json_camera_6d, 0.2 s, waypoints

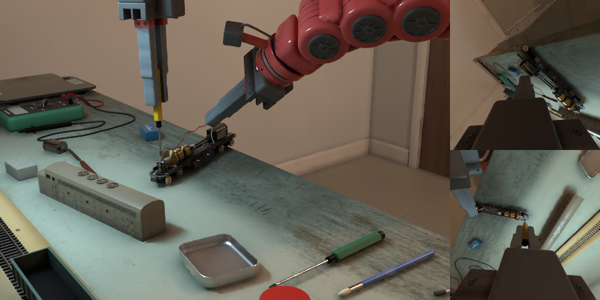R -89 -72 731, 3 95 33, -42 31 -85, 10. L -17 -50 865, -60 45 66, 3 84 -55, 0. Camera 1140, -3 -95 -32
{"right": {"position": [-0.089, -0.072, 0.731], "rotation": [0.907, 0.111, -0.406, -0.420, 0.307, -0.854], "gripper": 0.010}, "left": {"position": [-0.017, -0.050, 0.865], "rotation": [0.798, 0.313, 0.516, 0.028, 0.835, -0.549], "gripper": 0.000}}

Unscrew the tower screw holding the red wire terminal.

{"right": {"position": [-0.089, -0.069, 0.731], "rotation": [0.749, 0.192, -0.634, -0.662, 0.263, -0.702], "gripper": 0.001}, "left": {"position": [-0.016, -0.047, 0.865], "rotation": [0.800, 0.310, 0.514, 0.032, 0.833, -0.552], "gripper": 0.000}}
